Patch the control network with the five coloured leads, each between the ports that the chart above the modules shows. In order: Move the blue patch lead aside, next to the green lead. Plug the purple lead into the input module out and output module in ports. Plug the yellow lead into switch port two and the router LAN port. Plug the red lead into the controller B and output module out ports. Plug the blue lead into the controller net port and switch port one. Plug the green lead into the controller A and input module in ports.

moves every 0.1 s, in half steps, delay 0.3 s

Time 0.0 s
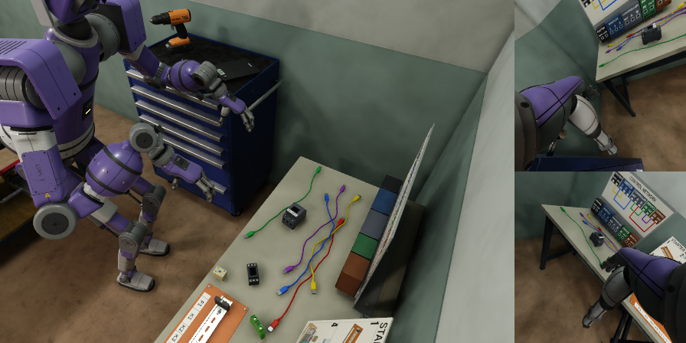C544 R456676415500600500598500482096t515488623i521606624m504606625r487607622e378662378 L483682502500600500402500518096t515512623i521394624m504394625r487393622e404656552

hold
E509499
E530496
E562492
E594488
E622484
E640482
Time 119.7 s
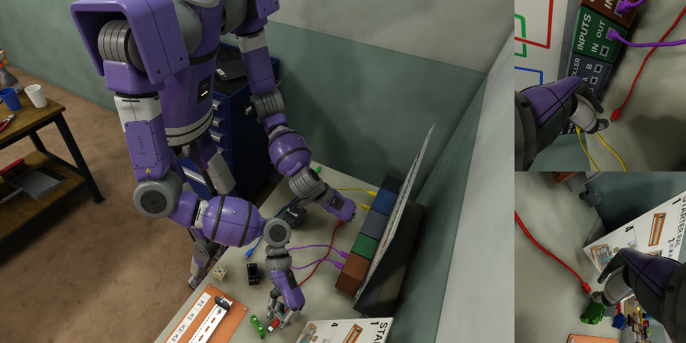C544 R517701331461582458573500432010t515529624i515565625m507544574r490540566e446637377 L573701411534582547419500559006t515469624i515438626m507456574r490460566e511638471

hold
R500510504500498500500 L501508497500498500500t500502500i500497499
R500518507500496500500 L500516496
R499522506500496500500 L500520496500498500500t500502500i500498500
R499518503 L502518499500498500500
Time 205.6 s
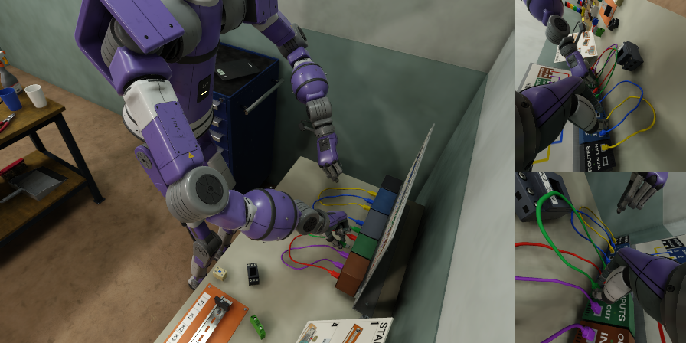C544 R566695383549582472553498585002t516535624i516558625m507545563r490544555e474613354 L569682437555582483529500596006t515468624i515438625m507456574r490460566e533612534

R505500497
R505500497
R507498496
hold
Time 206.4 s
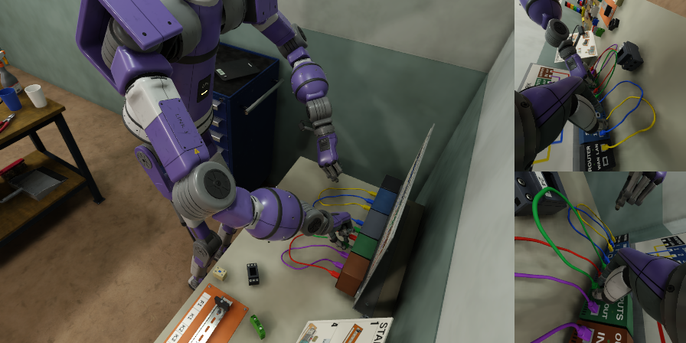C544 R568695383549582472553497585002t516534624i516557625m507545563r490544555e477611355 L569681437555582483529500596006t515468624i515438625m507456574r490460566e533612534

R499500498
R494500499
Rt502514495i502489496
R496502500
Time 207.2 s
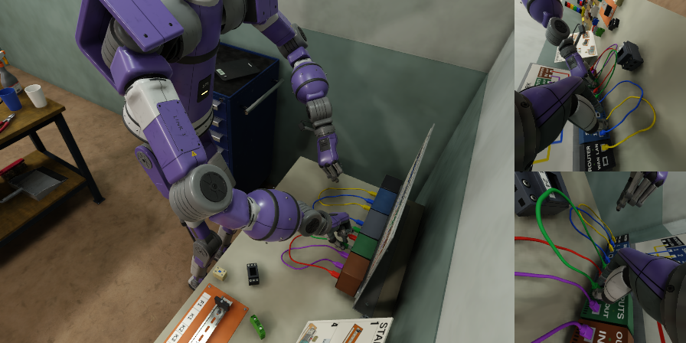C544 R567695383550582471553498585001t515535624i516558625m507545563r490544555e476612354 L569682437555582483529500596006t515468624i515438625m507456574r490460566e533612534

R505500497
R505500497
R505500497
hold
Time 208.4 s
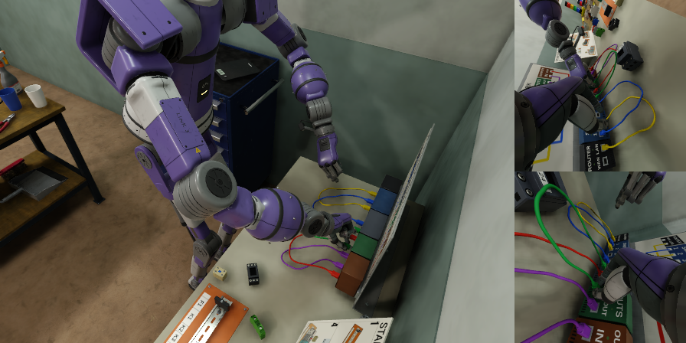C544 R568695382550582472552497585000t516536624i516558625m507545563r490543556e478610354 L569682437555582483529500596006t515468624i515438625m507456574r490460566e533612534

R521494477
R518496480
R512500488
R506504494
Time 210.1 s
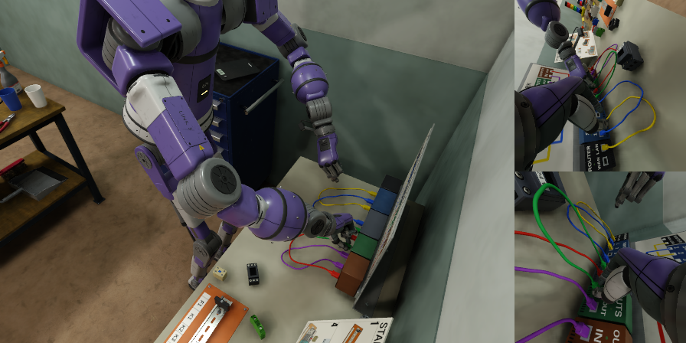C544 R569695381549582472552498585000t517536624i516558625m507545563r490544555e480608354 L569681437555582483529500596006t515468624i515438625m507456574r490460566e533612533

hold
Rt502518493i503483493
Rt500499500i500499500
Ri500501500
Rt500499500i500501500
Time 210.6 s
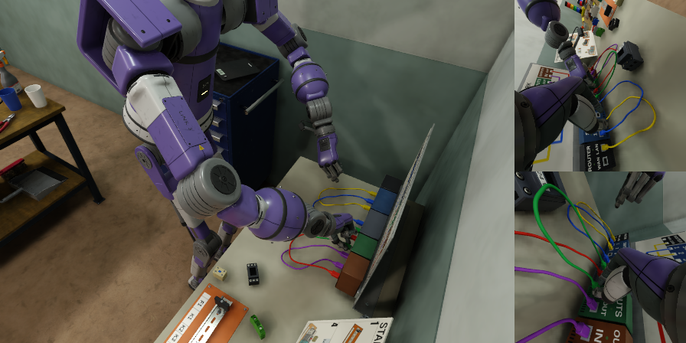C544 R569695381549582472552498585000t516536624i516558625m507545563r490544555e480608354 L569682437555582483529500596006t515468624i515438625m507456574r490460566e533612534

Rt500499500i500501500
hold
R498502501
R492504502501502497500
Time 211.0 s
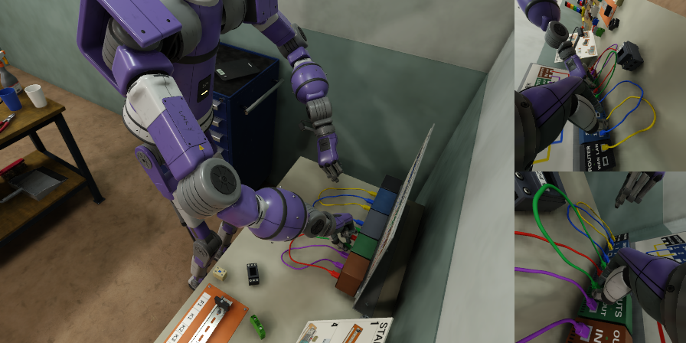C544 R569695382549582472552498585004t517534624i516560625m507545563r490544555e480608354 L569681437555582483529500596006t515468624i515438625m507456574r490460566e533612534

R485506507
R477508512t500500499
R481506512
Rm500500501
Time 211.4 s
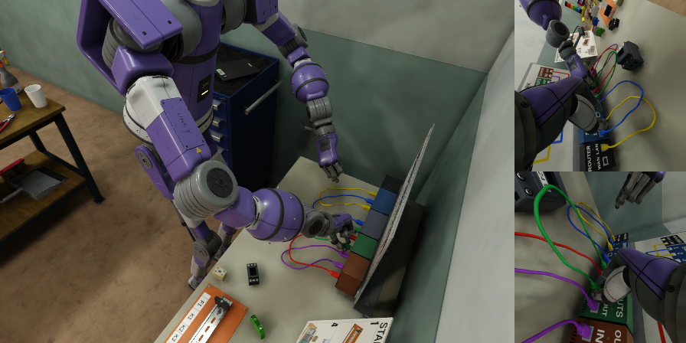C544 R568696382550582472553497585005t516533624i516560625m507545563r490544555e478610354 L569682437555582483529500596006t515468624i515438625m507456574r490460566e533612534

Rt499499501i500501500m500499505r500498505
Rm500499504r500499505
Rt499499501m499499507r500499505
Rt499503500i500496500m499500508r500498507
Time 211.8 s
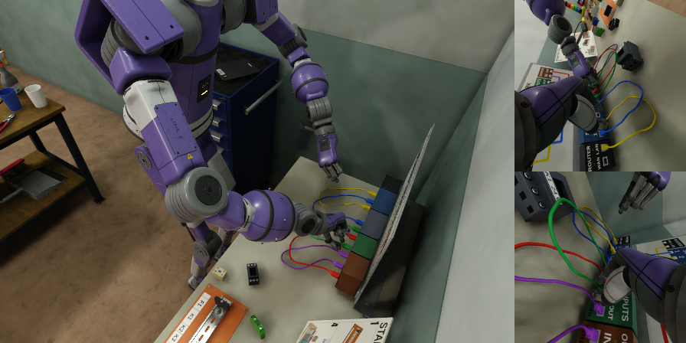C544 R565697384550582472553497585005t516533623i516560625m507545563r490544555e473614355 L569681437555582483529500596006t515468624i515438625m507456574r490460566e533612534

Rt499505500
Ri500496500
Rt500502500
Rt501510497i502489497m500500498r500500498
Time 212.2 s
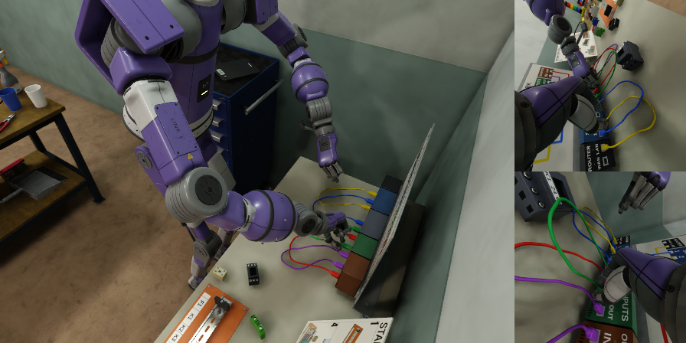C544 R565697384550582472553497585003t515533624i516559625m506543573r490541564e473614355 L569681437555582483529500596006t515468624i515438625m507456574r490460566e533612534

Rt502518493i503482492m500500497r500500497
Rt502520492i503481491m500500497r500500497
Rt502518493i503483493m500500497r500500497
R502500499m500500497r500500497
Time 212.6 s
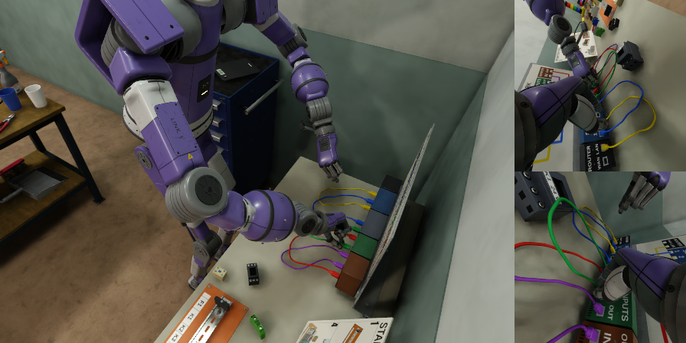C544 R565697384550582472553497585000t515537624i516556625m506544574r490540566e473614355 L569681437555582483529500596006t515468624i515438625m507456574r490460566e533612534

R507498496m500500497r500500497
R516494488t502517494i502484493m500500497r500500497
R520494483t502515495i502486494m500500497r500501497
R524494478t501513496i501488495m500500497
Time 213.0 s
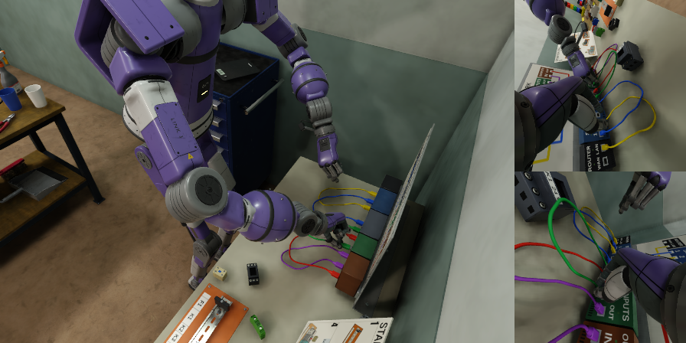C544 R565697384550582472553497585000t514538624i517554625m506544570r490540561e473614355 L569682437555582483529500596006t515468624i515438625m507456574r490460566e533612533

R526494477t501511496i501489496m500500497r500501498
R520494476i502490496m500500497r500501498
R519496477t499510497m500501498
R515500482m500501498r500501499
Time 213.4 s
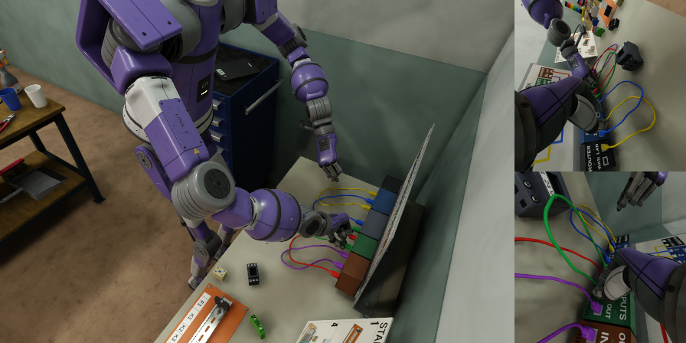C544 R567696383550582473552497585000t517538624i516554625m506544566r490541558e477611355 L569681437555582483529500596006t515468624i515438625m507456574r490460566e533612534

R507502489t498513496i501487495r499501500
R503504493t498515494i501485494
R500504496
R500504496t499514495
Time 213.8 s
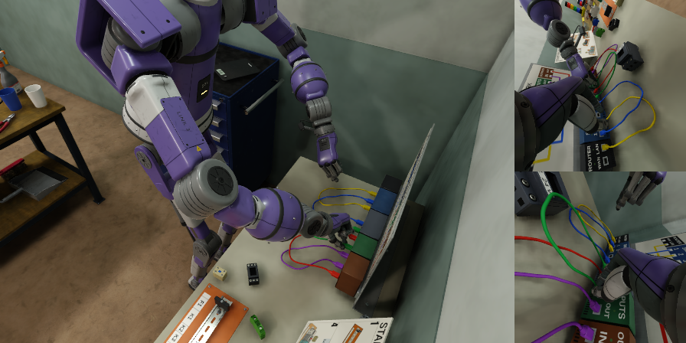C544 R567696383550583473552496585000t519538624i518555625m506545563r490542556e479609354 L569681437555582483529500596006t515468624i515438625m507456574r490460566e533612534

Ri503486495
hold
hold
Rt500511496i501488495
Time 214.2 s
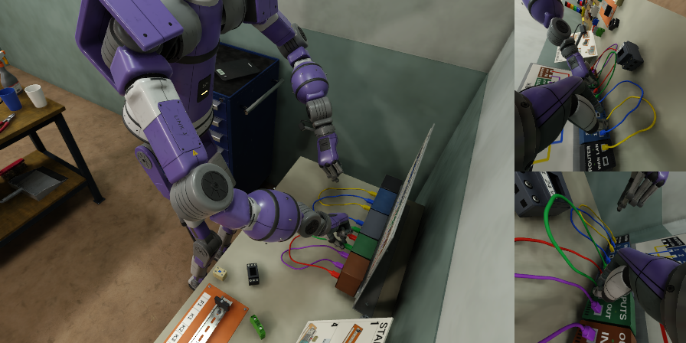C544 R567696383550582472552497585000t516538624i516555625m506545563r489543556e476612355 L569681437555582483529500596006t515468624i515438625m507456574r490460566e533612533

R500500500500500500500
hold
hold
hold
R500500500
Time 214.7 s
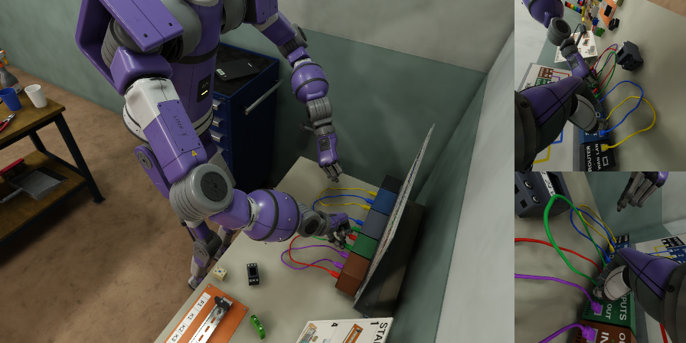C544 R567696383550582472553497585000t516538624i517555625m506545563r489543556e476612355 L569682437555582483529500596006t515468624i515438625m507456574r490460566e533612533

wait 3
R501500497t500510497i501489496 L504496514
R502502496t500506498i500494498m500500502r501499502 L509492530
R501502497t500498500i499502500m500499504r501499505 L516488549
R499498498t500494500i499507500m500499510r501497507 L520484567
R494488501t500493501i499507500m500499506r500498507 L523480580
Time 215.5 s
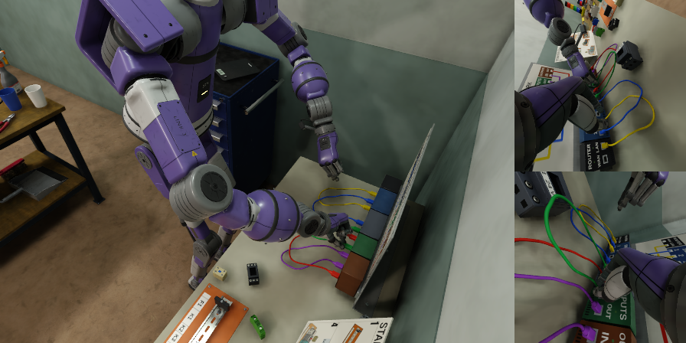C544 R567696383550582472552497585000t516538624i517555625m506545563r489543556e476612355 L570681439555582483529500596006t515468624i515438625m507456574r490460566e533611534

R485476507t499494501i499506500r500499505 L526476585
R470466512t499498500i499502500m500500502 L525478583
R454460509 L522482571
R433458501498506501500m500500502 L517486551
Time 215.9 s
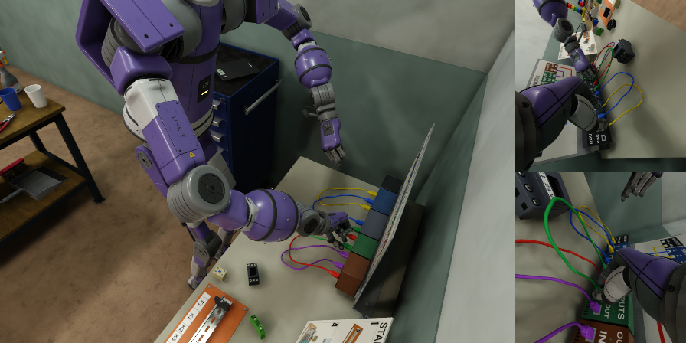C544 R566695383550582472553497585004t516533624i516561625m506543571r490540563e475612354 L573678452555582483529500596006t515468624i515438625m507456574r490460566e535599543

R417456490498510501500m500500502 L512490535
R408460477498514501500i500499500 L504496518
R407466468498516501500
R407470463498518501500
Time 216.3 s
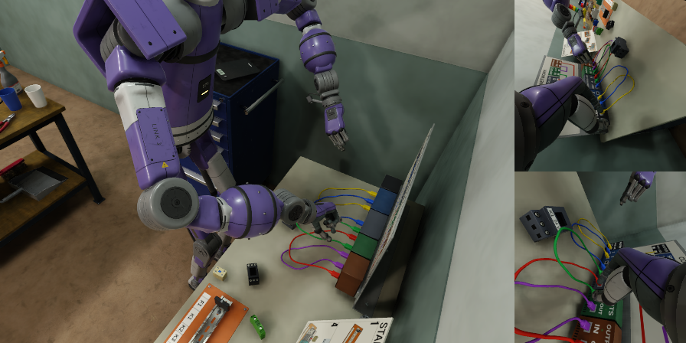C544 R554686384549582470555498584007t515532624i515563625m506543573r490540566e460614349 L578673468555582483529500596006t515468624i515438625m507456574r490460566e538584548

R409472462498520501500
R415474465500518500500
R423476470500516500500
R444484478498512501500
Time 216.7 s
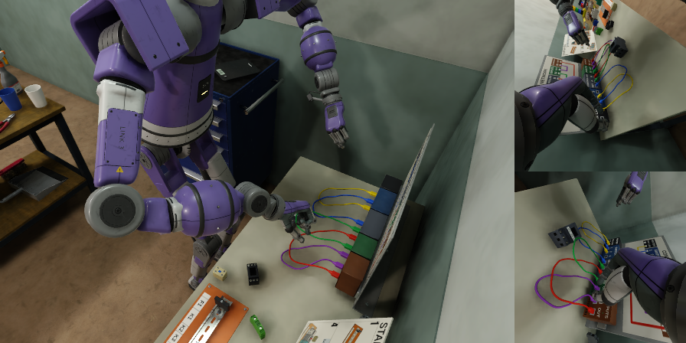C544 R533678377544582463565499576006t515532624i515562625m506543574r490540566e437613345 L579673469555582483529500596006t515468624i515438625m507456574r490460566e538581548

R463490485
R483496492
R496498498500502500500
hold
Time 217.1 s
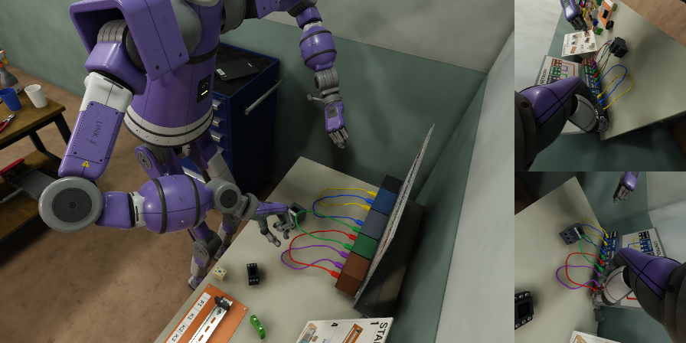C544 R519673371540582459572500569006t515532624i515562625m506543574r490540566e421607344 L579673469555582483529500596006t515468624i515438625m507456574r490460566e538581548

hold
hold
hold
hold
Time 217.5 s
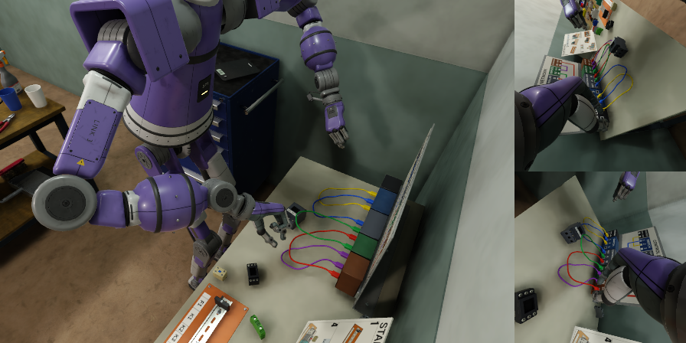C544 R517673370539582458573500568006t515532624i515562625m506543574r490540566e419606344 L579673469555582483529500596006t515468624i515438625m507456574r490460566e538581548

hold
hold
hold
hold
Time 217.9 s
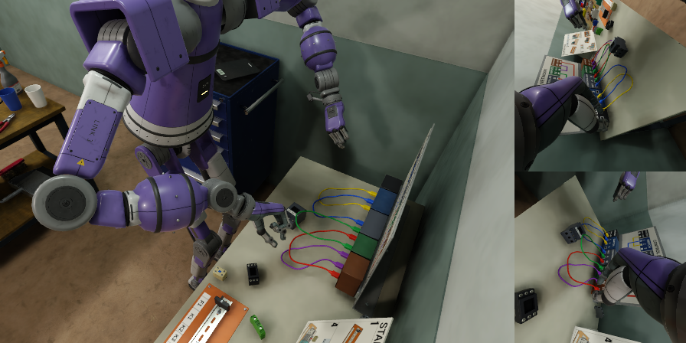C544 R517673370539582458573500568006t515532624i515562625m506543574r490540566e419606344 L579673469555582483529500596006t515468624i515438625m507456574r490460566e538581548

hold
hold
hold
hold
